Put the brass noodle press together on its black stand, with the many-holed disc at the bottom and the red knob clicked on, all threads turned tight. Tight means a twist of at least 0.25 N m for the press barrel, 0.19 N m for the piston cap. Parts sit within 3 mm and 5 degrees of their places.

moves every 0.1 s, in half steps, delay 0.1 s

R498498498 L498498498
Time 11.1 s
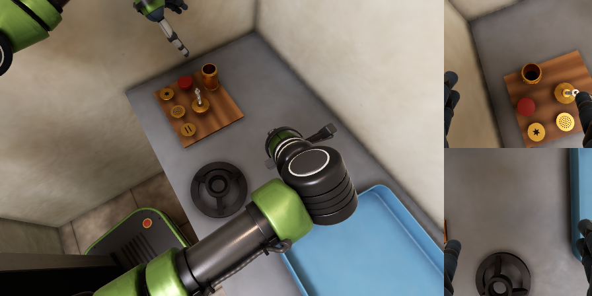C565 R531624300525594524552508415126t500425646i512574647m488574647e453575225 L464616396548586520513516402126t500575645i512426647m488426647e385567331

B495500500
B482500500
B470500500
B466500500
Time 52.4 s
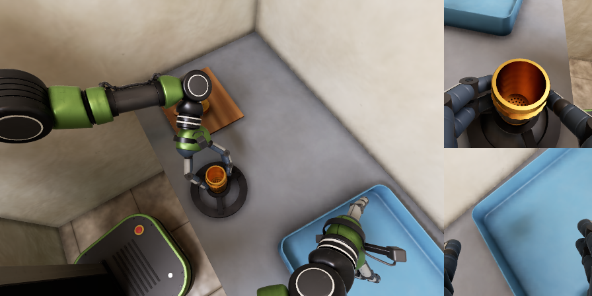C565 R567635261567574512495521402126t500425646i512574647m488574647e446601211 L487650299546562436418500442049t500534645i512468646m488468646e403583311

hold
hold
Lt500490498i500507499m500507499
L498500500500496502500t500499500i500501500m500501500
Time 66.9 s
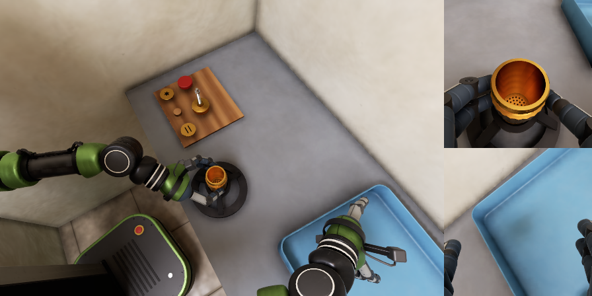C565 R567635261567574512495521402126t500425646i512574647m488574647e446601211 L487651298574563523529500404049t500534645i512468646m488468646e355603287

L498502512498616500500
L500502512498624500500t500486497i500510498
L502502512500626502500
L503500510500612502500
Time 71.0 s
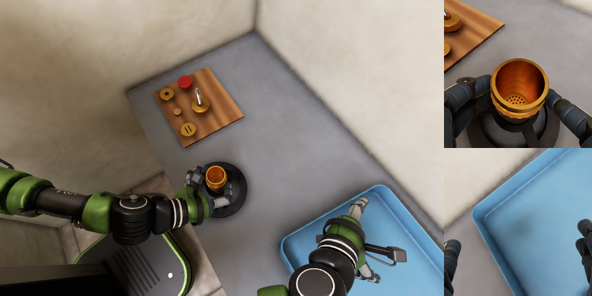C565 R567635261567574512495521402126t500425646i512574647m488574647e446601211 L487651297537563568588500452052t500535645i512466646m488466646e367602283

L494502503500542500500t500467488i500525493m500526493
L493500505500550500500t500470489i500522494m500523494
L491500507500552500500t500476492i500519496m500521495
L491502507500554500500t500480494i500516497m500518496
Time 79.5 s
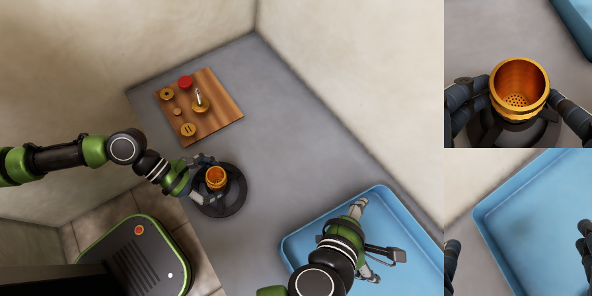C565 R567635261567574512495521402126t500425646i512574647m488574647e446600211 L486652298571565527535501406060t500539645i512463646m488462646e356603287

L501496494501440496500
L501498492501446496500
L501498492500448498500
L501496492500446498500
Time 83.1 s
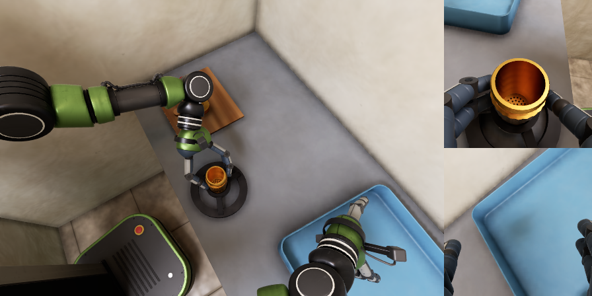C565 R567635261567574512495521402126t500425646i512574647m488574647e446601211 L487652299545562436418500443049t500533645i512468647m488467646e403583311

hold
Li500513497
Lt500490498i500508498m500508499
Lt500498500i500501500m500501500
L496500497500494500500t500501500i500499500m500499500
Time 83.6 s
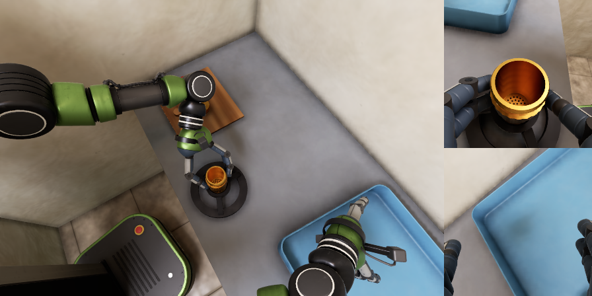C565 R567635261567574512495521402126t500425646i512574647m488574647e446601211 L487652299544563436417500444050t500534645i512467647m488467646e405582311

L494500497500480500500t500502500i500498500m500498500
L495500495500462500500t500503500i500497500m500497500
L493500493500436500500t500503500i500497500m500497500
L491498493500418500500m500498500
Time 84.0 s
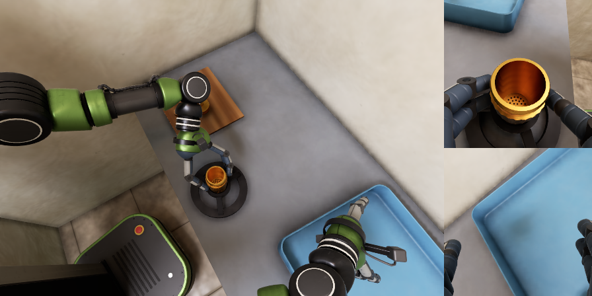C565 R567635261567574512495521402126t500425646i512574647m488574647e446601211 L487652299552563443426500433056t500537645i512465647m488464646e394590306

L489498489500398500500t500501500i500498500
L492496487500382498500
L494496485498374498500t500501500
L493496489498376498500
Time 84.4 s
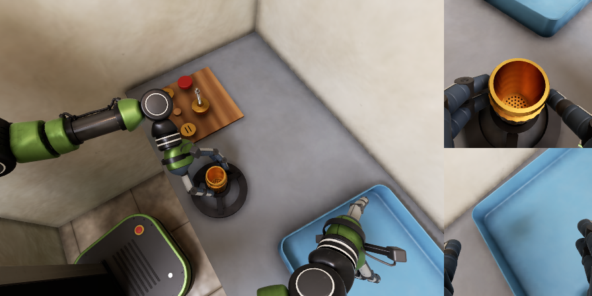C565 R567635261567574512495521402126t500425646i512574647m488574647e446601211 L487652298575564484479501402059t500538645i512463647m488463646e366602292

L495496491500386498500
L499496494501408496500
L501494492501428494500
L503496494501442496500
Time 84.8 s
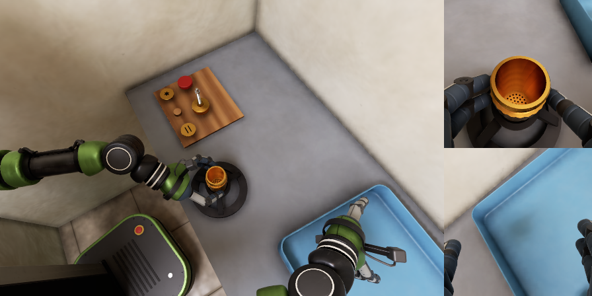C565 R567635261567574512495521402126t500425646i512574647m488574647e446600211 L486652298571565529537501407059t500539645i512462647m488463646e355603287

L501498492500446498500
L501498492500448498500
L503496492500446498500
L503496494500444498500
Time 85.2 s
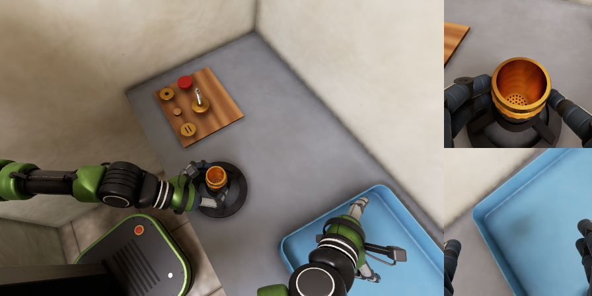C565 R567635261567574512495521402126t500425646i512574647m488574647e446601211 L487652297558564551566500425059t500539645i512462647m488463646e357603286

L503496496500442500500
L502496498500450498500
hold
L498498502500486498500
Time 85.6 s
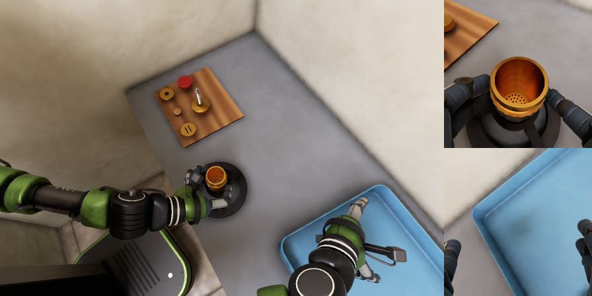C565 R567635261567574512495521402126t500425646i512574647m488574647e446601211 L487651297539563567586500450059t500539645i512462647m488463646e366602283

hold
L496498501
hold
Lt500495500i500505500m500505500
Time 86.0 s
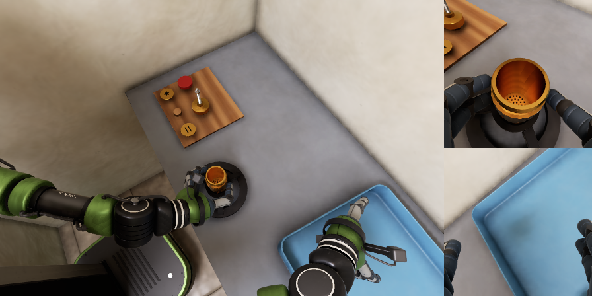C565 R567635261567574512495521402126t500425646i512574647m488574647e446601211 L487651297535563569589500455059t500539645i512462647m488463646e368602283

L498498500500502500500
L498498500500504500500i500505500m500505500
L498498502500506500500t500500501i500505500m500505500
L496502503500518500500t500491499i500507499m500507499
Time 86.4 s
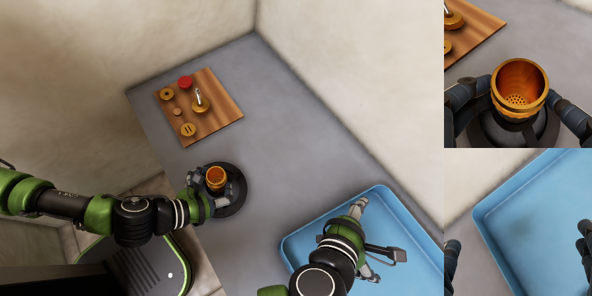C565 R567635261567574512495521402126t500425646i512574647m488574647e446601211 L487651297536563569589500454052t500535645i512466647m488466646e367602283

L495506505500534500500t500471491i500521494m500521495
L495508505500546500500t500456479i500535487m500534488
L495510507500552500500t500454476i500538486m500538486
L495510509500552500500i500539485
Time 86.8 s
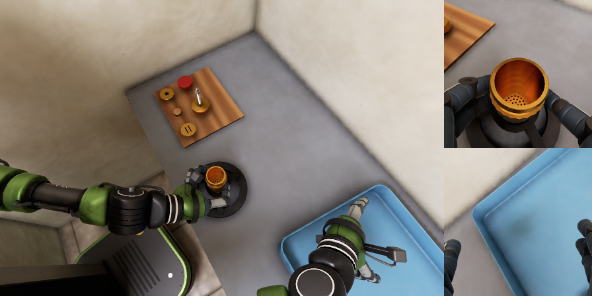C565 R567635261567574512495521402126t500425646i512574647m488574647e446600211 L487652297548563561578500437047t500532644i512467646m488467646e361603285

L495512509500552500500t500457479i500538486
L497514510500550500500t500458479
L497516510498556500500t500459480i500537486m500537487
L496516512498568502500
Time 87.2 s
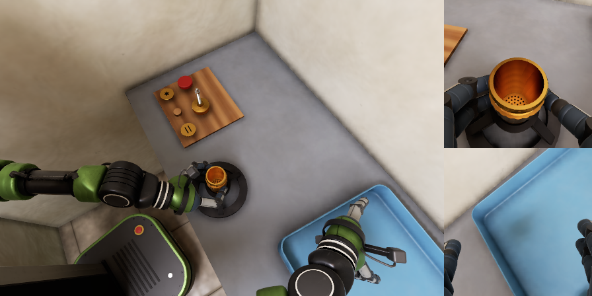C565 R567635261567574512495521402126t500425646i512574647m488574647e446600211 L487652297563563546558501419047t500532644i512467646m488467646e356603286

L498516512498582502500i500536487m500536488
L501516510498594500500t500458480i500536487
L501516510498598500500t500457479i500537487m500537487
L503514510498602500500
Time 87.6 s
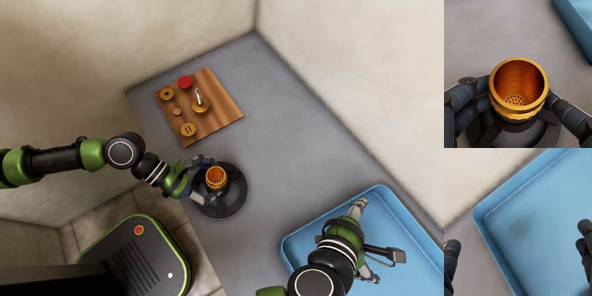C565 R566635261567573512495521402126t500425646i512574647m488574647e446600211 L487652298576563514518501402047t500532644i512468646m488468646e358603288

L503514508498600502500
L505514507498590502500
L503514504499574504500
L504512503499548504500
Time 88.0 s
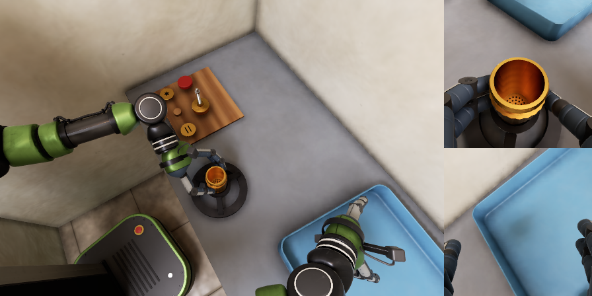C565 R566635261567574512495521402126t500425646i512574647m488574647e446600211 L487652299572562470461501408047t500532644i512468646m488468645e376599298

L502512498t500455478i500537487
Lt500454477i500538486m500536488
hold
hold
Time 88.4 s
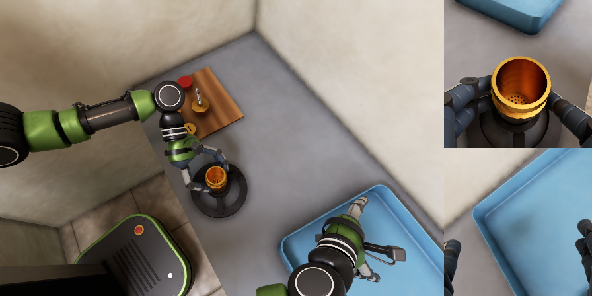C565 R567635262567574512495521402126t500425646i512574647m488574647e446600211 L487652299565563457444500417047t500533644i512469646m488470644e385595302

L498506498500504500500t500465487i500527492m500526494
L498500500500500500500t500489498i500508499m500508499
L498500500t500501500i500499500m500500501
L498496500t500502500i500498500m500498500
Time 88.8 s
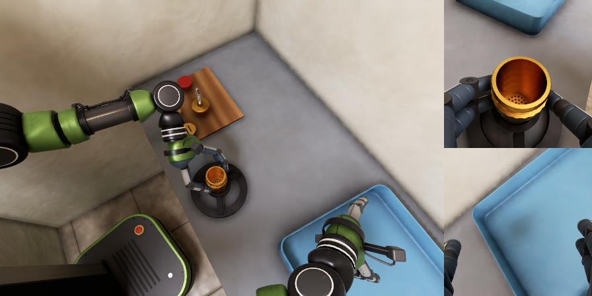C565 R567635261567574512495521402126t500425646i512574647m488574647e446601211 L487652299566563458445501416048t500534644i512469646m488469644e384596302

L498488498t500502500i500497500m500497500
L496472499500502500500t500503500i500495500m500496500
L494444503500496500500t500511500i500488500m500488501
L488422513500488502500
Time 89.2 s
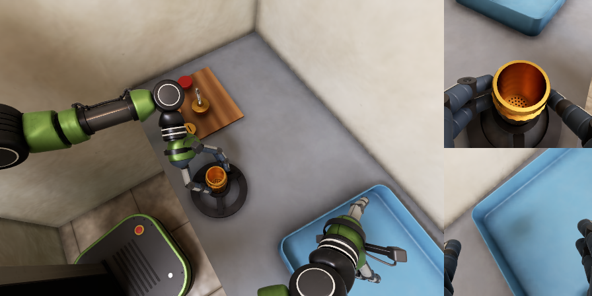C565 R567635261567574512495521402126t500425646i512574647m488574647e446601211 L487649299565563457445500416057t500539645i512464646m488465645e383596301

L477414537499476504500t500506501m500492501
L463420566499466508500i500497500
L447444596499454510500
L438466617498444512500
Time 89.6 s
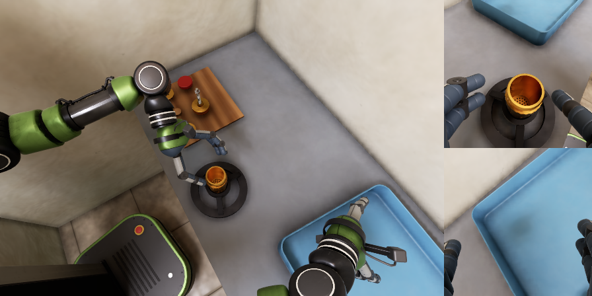C565 R567635261567574512495521402126t500425646i512574647m488574647e446601211 L483636307569565468458499409075t500547645i512455646m488455646e374599300

L432486630498436512500
L430494634500432512500
L430498634500430514500
L432502632500430514500
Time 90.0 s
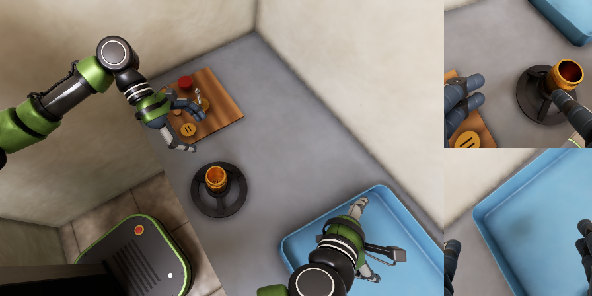C565 R567635261567574512495521402126t500425646i512574647m488574647e446601211 L472633330571570494495496400075t500547646i512455646m488455646e364602297

L439512629500432514500
L448528622500436512500
L464556602500444512500
L480580578501452510500
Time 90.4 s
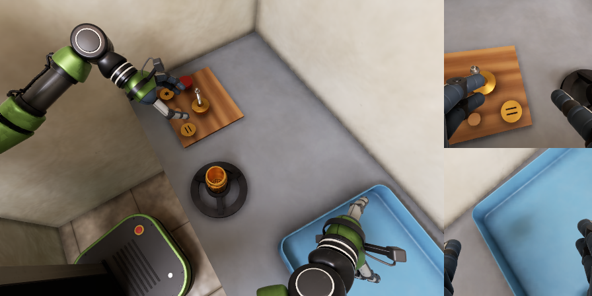C565 R567635261567574512495521402126t500425646i512574647m488574647e446601211 L462635350563575518530497405075t500547646i512455646m488455646e361602296

L498594548501462508500
L507594527503472506500
L511576511503482504500
L507552505502490502500
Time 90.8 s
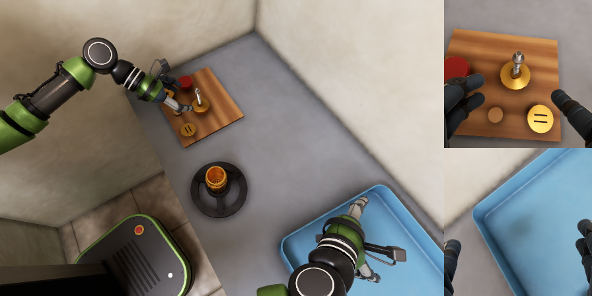C565 R567635261567574512495521402126t500425646i512574647m488574647e446601211 L460650362553579532553499415075t500547646i512455646m488455646e361602297

L504526503
hold
hold
hold
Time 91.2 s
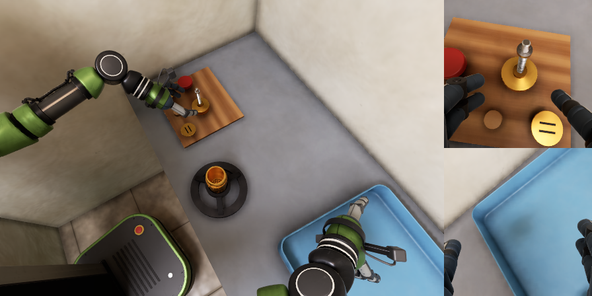C565 R567635261567574512495521402126t500425646i512574647m488574647e446601211 L462657363550579535557500418075t500547646i512455646m488455646e362602297

L507506505t500496500i500504500m500505500
L519516511t500495500i500505500
L534530521t500499500i500501500m500501500
L543540526t500490499i500508500m500508500
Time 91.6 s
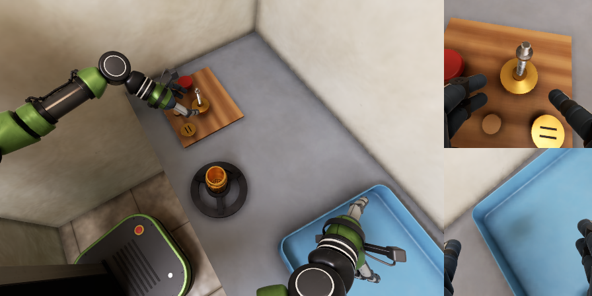C565 R567635261567574512495521402126t500425646i512574647m488574647e446601211 L464659364550579535557500418068t500543646i512458646m488459646e365601300

L539546523t500499500i500501500m500501500
L526546516t500490499i500508500m500508500
L511542508t500503500i500498500m500498500
L502532502i500498500
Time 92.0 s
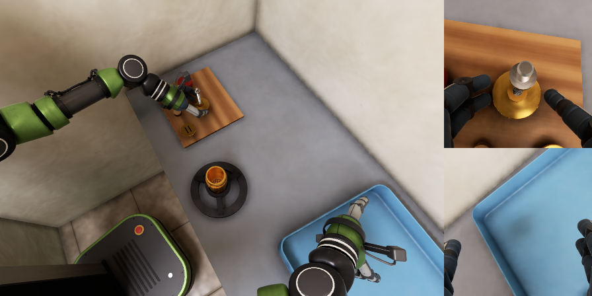C565 R567635262567574512495520402126t500425646i512574647m488574647e446601211 L470666368550579535557500418056t500537645i512463647m488463646e371599305

L498518500
hold
hold
L498500500
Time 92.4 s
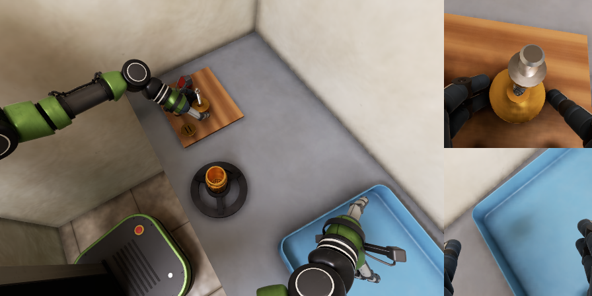C565 R567635261567574512495521402126t500425646i512574647m488574647e446601211 L470670368550579535557500418064t500541645i512460646m488460646e372599306

hold
Lt500496500i500504500m500504500
Lt500493500i500506500m500506500
Lt500487498i500510499m500510499
Lt500498500i500503500m500502500
Lt500490498i500507499m500507499
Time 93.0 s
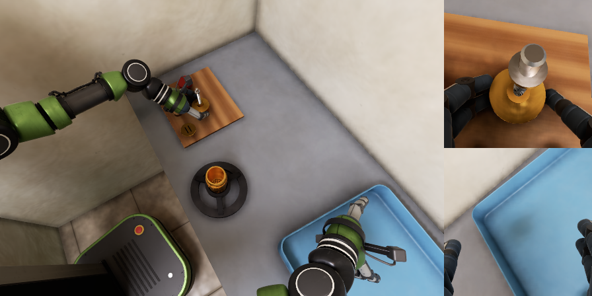C565 R567635261567574512495521402126t500425646i512574647m488574647e446601211 L470670368550579535557500418054t500536645i512465646m488465646e372599307

Lt500471491i500522495m500522495
Lt500456480i500536488m500536489
Lt500453477i500539486m500539486
Lt500454477i500541485m500540485
Lm500541485
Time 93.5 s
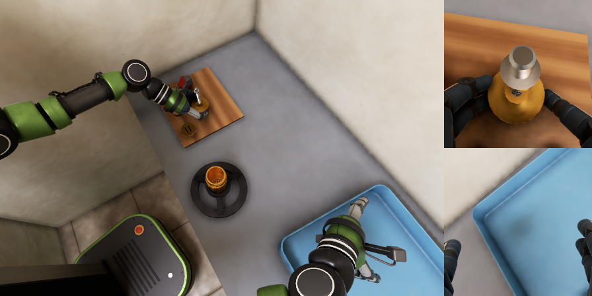C565 R567635261567574512495521402126t500425646i512574647m488574647e446601211 L470670368550579535557500418051t500533644i512465646m488465646e372599307

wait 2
L498496500
L498486500
L498470500
L498440500500498500500
L498414498500494500500
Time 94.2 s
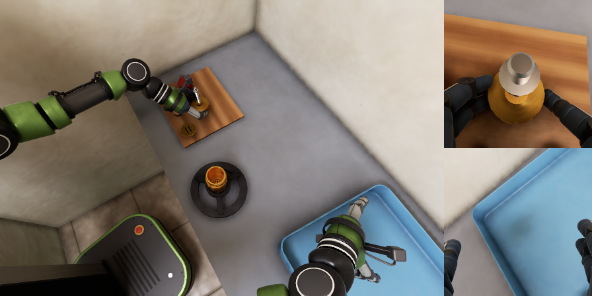C565 R567635261567574512495520402126t500425646i512574647m488574647e446601211 L470669368550579535557500418050t500533644i512466646m488466646e372599306

L501388492500486500500
L502378482500480500500
L509380459502476500500
L515392429502472502500
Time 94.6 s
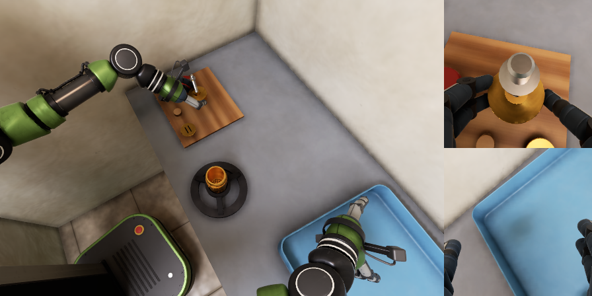C565 R567635261567574512495521402126t500425646i512574647m488574647e446601211 L470652367548579538563500422050t500533644i512466646m488466646e368600302

L526418395500468502500
L533444369500464502500
L536468351500462500500
L539478346500460500500
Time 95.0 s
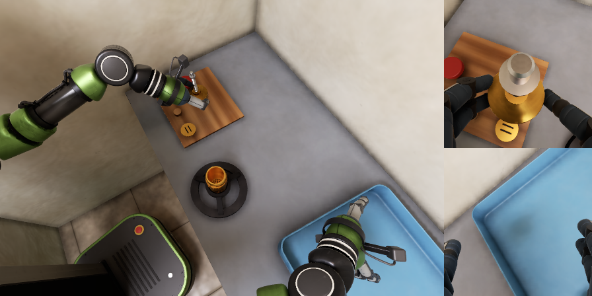C565 R567635261567574512495520402126t500425646i512574647m488574647e446601211 L475636349537580548578502437050t500533644i512466646m488466646e364602293

L537484345500460500500
L539482346500462500500
L538484350500466500500
L536486353500470500500
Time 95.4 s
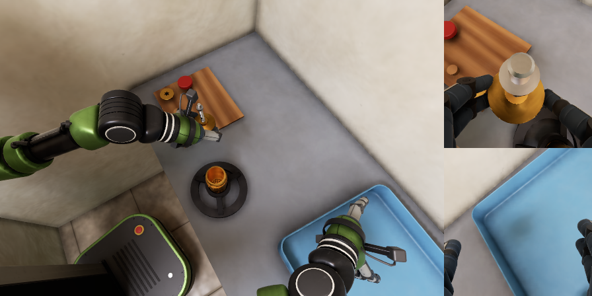C565 R567635261567574512495521402126t500425646i512574647m488574647e446601211 L481634325526580554589503454050t500533644i512466646m488466646e367602289

L531490373498476500500
L524496394498482500500
L513504431
L505510460
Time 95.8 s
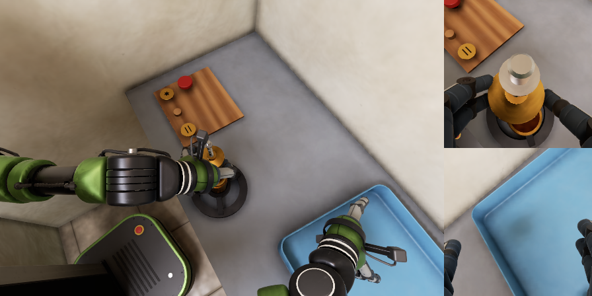C565 R567635261567574512495521402126t500425646i512574647m488574647e446601211 L487632302517580558595503469050t500533644i512466646m488466646e375600284

L500508486
L499504496500500500500
hold
hold
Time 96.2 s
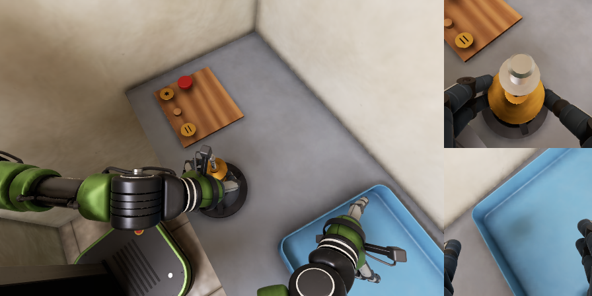C565 R567635261567574512495521402126t500425646i512574647m488574647e446601211 L488634297516580558596503471050t500533644i512466646m488466646e377599282

hold
L494506499
L494516501498500500500
L494524501
L496524501496500499500
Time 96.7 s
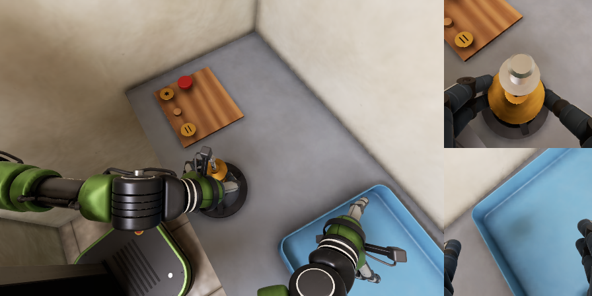C565 R567635261567574512495521402126t500425646i512574647m488574647e446601211 L488635297515580558596503471050t500533644i512466646m488466646e377599282

L496524499
L496522499
L496520499498500500500
L496516499
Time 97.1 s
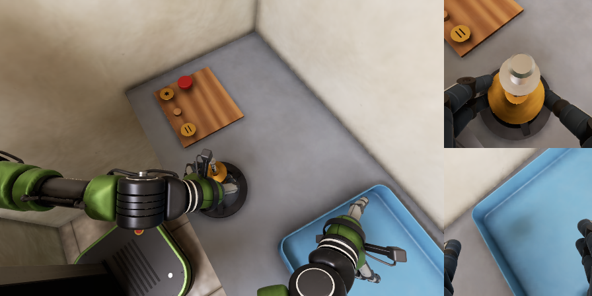C565 R567635261567574512495521402126t500425646i512574647m488574647e446601211 L488641297515581556596502471050t500533644i512466646m488466646e376600283

hold
hold
L496502501t500455479i500540484m500540485
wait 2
L496502501500508500500
